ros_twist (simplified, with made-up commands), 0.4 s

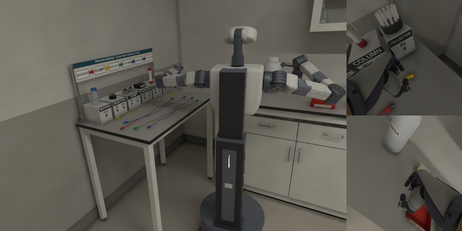R 521 -344 1063, 0 0 -100, 100 0 0, 13, tips 17 27 106, 17 67 108, 6 43 74, -10 40 66, -22 39 60. L 585 630 989, 28 -12 -95, -28 -96 4, 13, tips 17 -27 106, 18 -66 107, 6 -43 75, -10 -40 67, -21 -39 60. Base. Camera -1359 -176 1546, 86 37 -37, 37 -93 -6

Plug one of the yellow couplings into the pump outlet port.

right_twist: {linear: {x: 0.000, y: 0.000, z: 0.000}, angular: {x: 0.00, y: 0.00, z: 0.00}}
right_gripper: {position: 0.013}
right_thumb: {thumb_x: 0.000, thumb_y: 0.000, thumb_z: 0.000}
right_index: {index_x: 0.000, index_y: 0.000, index_z: 0.000}
right_middle: {middle_x: 0.000, middle_y: 0.000, middle_z: 0.000}
right_ring: {ring_x: 0.000, ring_y: 0.000, ring_z: 0.000}
right_little: {little_x: 0.000, little_y: 0.000, little_z: 0.000}
left_twist: {linear: {x: -0.015, y: 0.024, z: 0.005}, angular: {x: 0.07, y: 0.05, z: 0.04}}
left_gripper: {position: 0.013}
left_thumb: {thumb_x: 0.000, thumb_y: 0.000, thumb_z: 0.000}
left_index: {index_x: 0.000, index_y: 0.000, index_z: 0.000}
left_middle: {middle_x: 0.000, middle_y: 0.000, middle_z: 0.000}
left_ring: {ring_x: 0.000, ring_y: 0.000, ring_z: 0.000}
left_little: {little_x: 0.000, little_y: 0.000, little_z: 0.000}
cmd_vel: {linear: {x: 0.000, y: 0.000}, angular: {z: 0.000}}
